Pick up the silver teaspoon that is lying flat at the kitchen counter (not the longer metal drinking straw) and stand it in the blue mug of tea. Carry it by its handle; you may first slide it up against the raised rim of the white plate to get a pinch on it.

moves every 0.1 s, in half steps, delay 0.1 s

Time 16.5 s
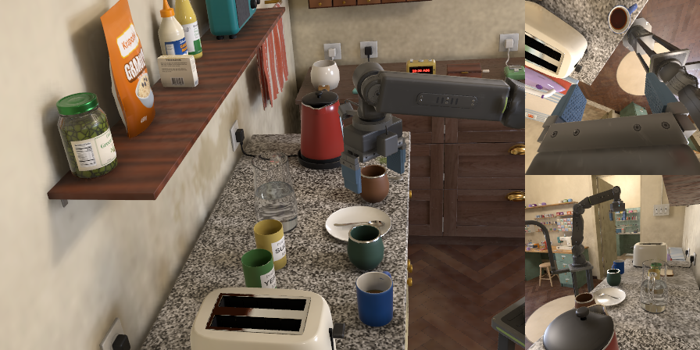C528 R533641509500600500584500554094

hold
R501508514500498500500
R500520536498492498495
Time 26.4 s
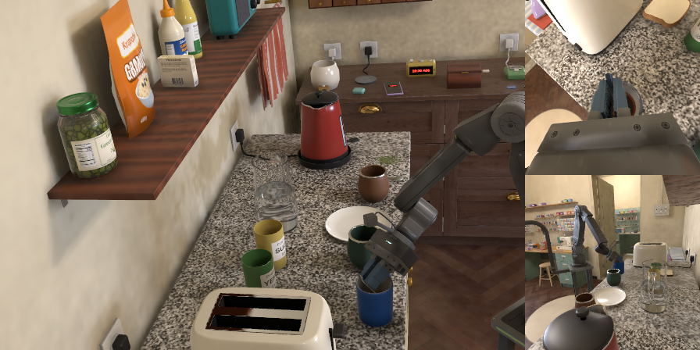C528 R528712522429554455446500584008

hold
hold
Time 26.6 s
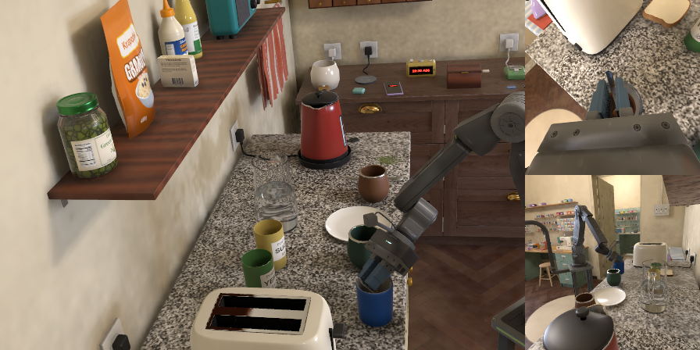C528 R528712522429554455446500584021

hold
R500496500
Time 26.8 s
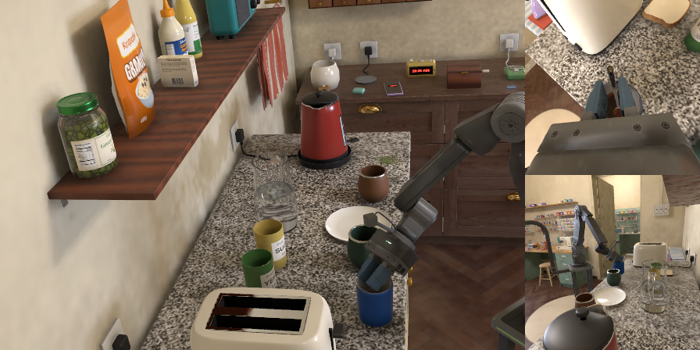C528 R528712522429554455446500584021

R504482504502500496500
R508464507503500492523
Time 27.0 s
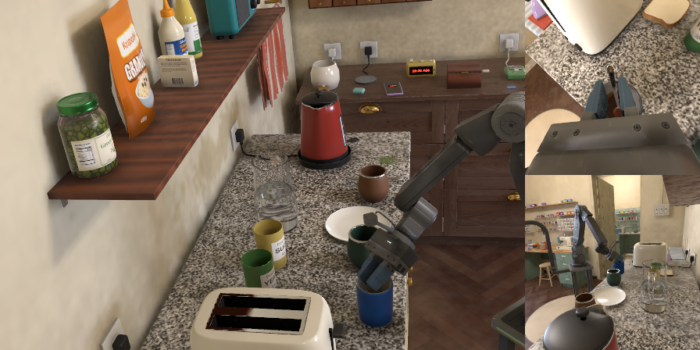C528 R528710523430555455446500584021

R517440511507500488500
R523424515511500483540
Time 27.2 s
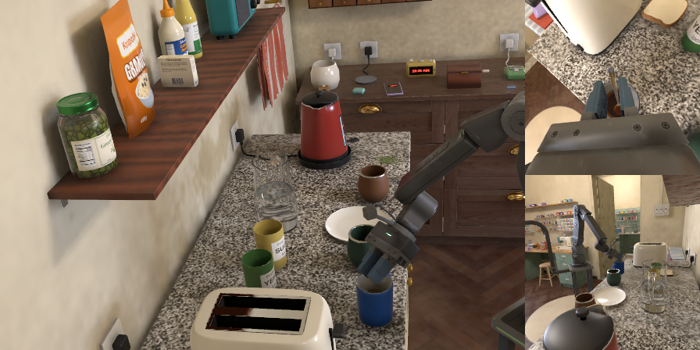C528 R529706524431558456446500584021

R529418518513500481540
R529422518511500481540
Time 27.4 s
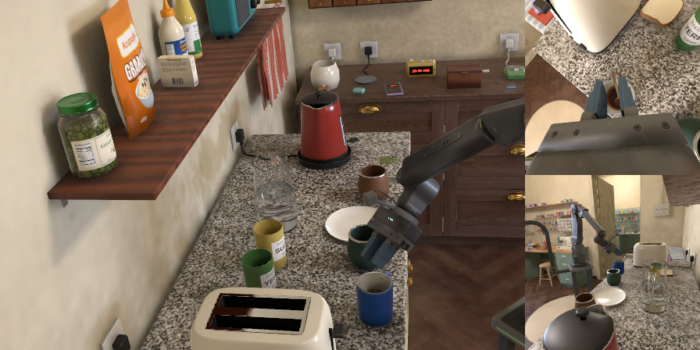C528 R532698525435564459446500584022

R525438516509502485540
R517458513507502490540
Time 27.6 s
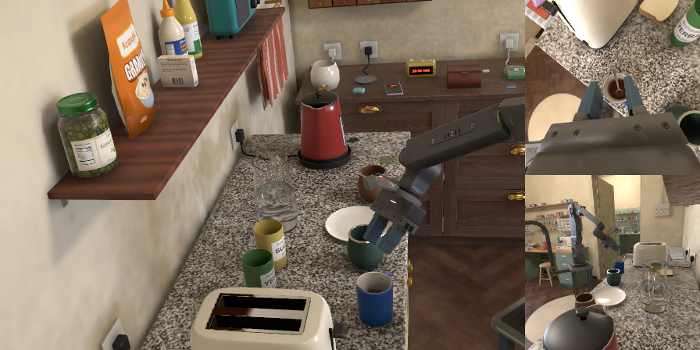C528 R535689527440570462446500584041

R508478505504500494540
R502494500500498498540
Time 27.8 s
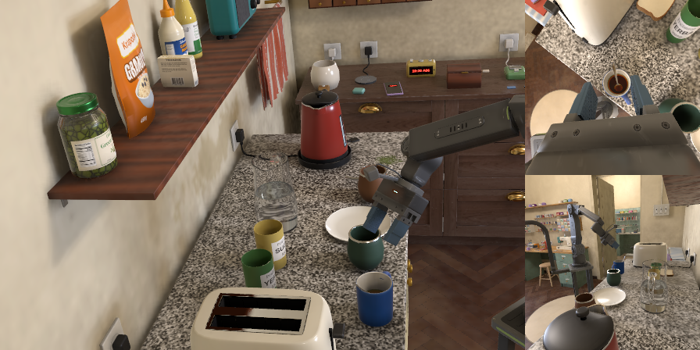C528 R537685529442573464447500585061

hold
R500502500
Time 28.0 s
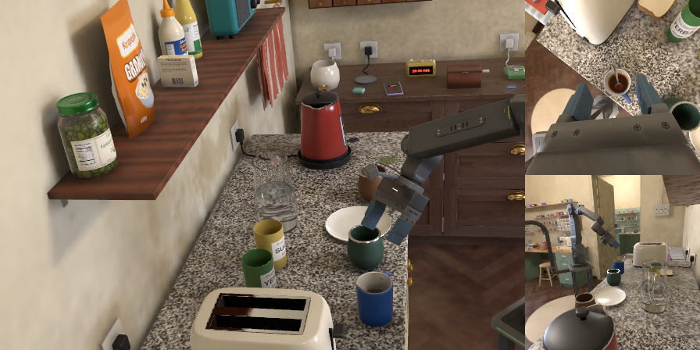C528 R537685528442573463446500584078

hold
hold
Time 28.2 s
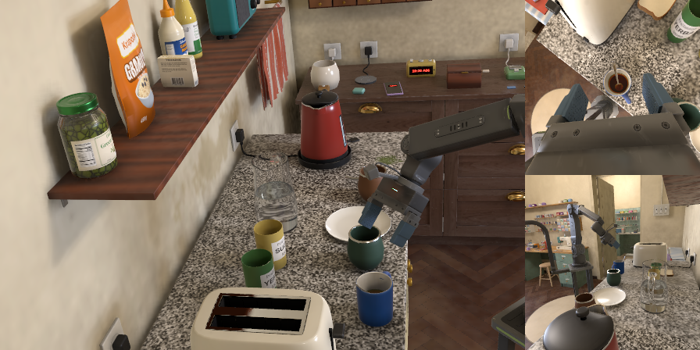C528 R537685528442573463446500584094

hold
hold
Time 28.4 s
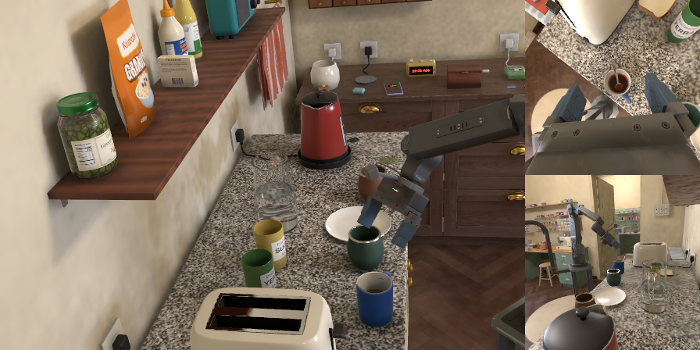C528 R537685528442573463446500584094

hold
hold
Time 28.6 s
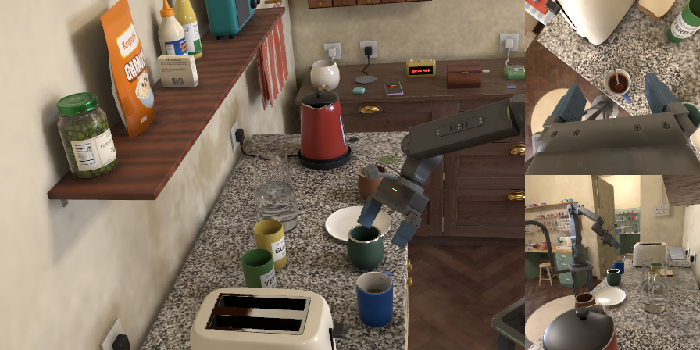C528 R537685528442573463446500584094

hold
hold
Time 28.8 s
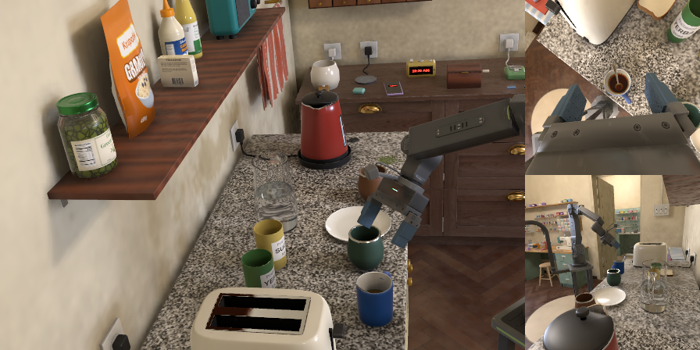C528 R537685528442573463446500584094

hold
hold
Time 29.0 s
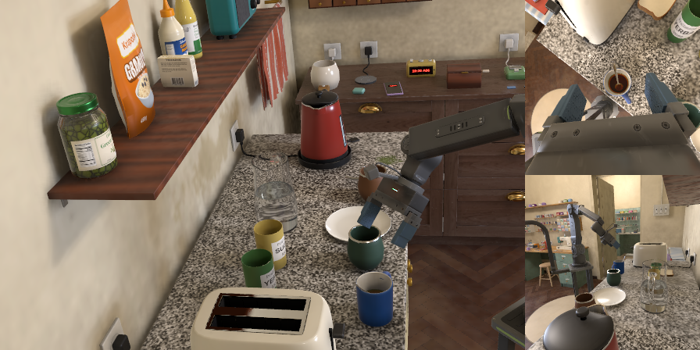C528 R537685528442573463446500584094

hold
hold
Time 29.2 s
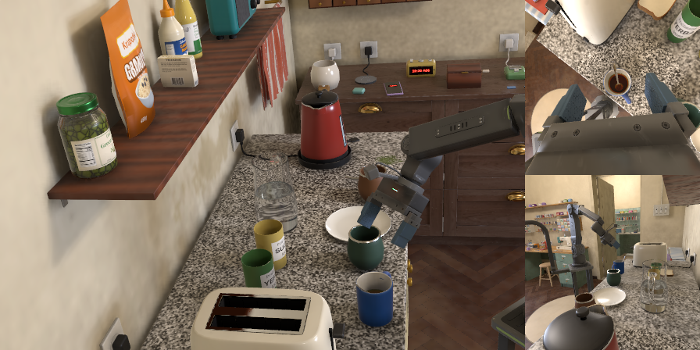C528 R537685528442573463446500584094

hold
hold
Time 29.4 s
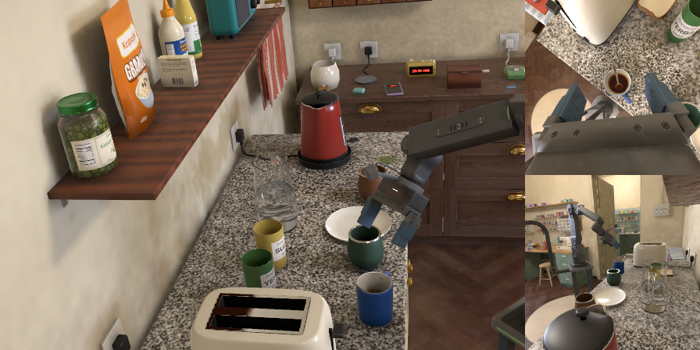C528 R537685528442573463446500584094

hold
hold
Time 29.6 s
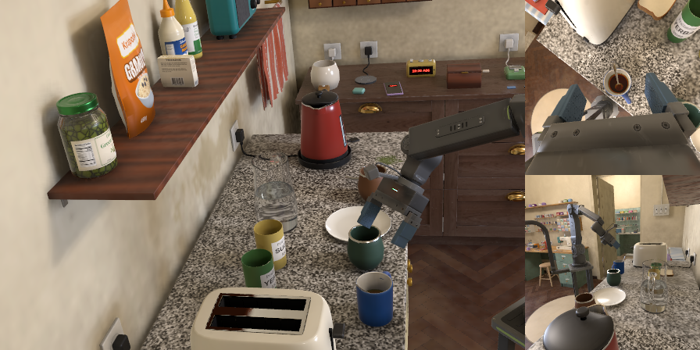C528 R537685528442573463446500584094

done
